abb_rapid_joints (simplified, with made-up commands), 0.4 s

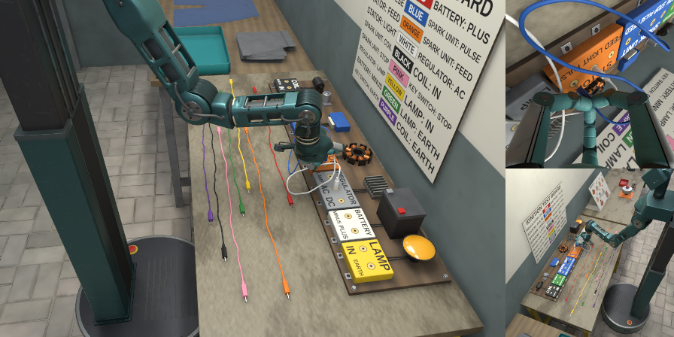R joints 20 23 80 8 -98 -59, 580 -61 78, 58 49 -65, 49 43 76, 1, tips 0 -5 133, 9 5 137, -9 5 137. Torso joints 746. Base. Camera 233 -894 755, 13 75 -65, 99 -14 3
MoveAbsJ [19.8,22.6,80.2,8.2,-97.6,-59.0], v10, fine, tool0;
g_MoveTo 1.1;
Set_thumb [0.0,-5.4,133.2];
Set_index [9.5,5.5,137.4];
Set_middle [-8.8,5.1,137.4];
Set_torso [745.6];
Set_base [0.0,0.0,0.0];

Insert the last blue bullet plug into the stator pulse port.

MoveAbsJ [19.9,22.6,77.9,8.0,-95.6,-59.4], v30, fine, tool0;
g_MoveTo 0.0;
Set_thumb [0.0,2.3,127.2];
Set_index [-8.4,-4.4,121.1];
Set_middle [9.2,-5.9,120.2];
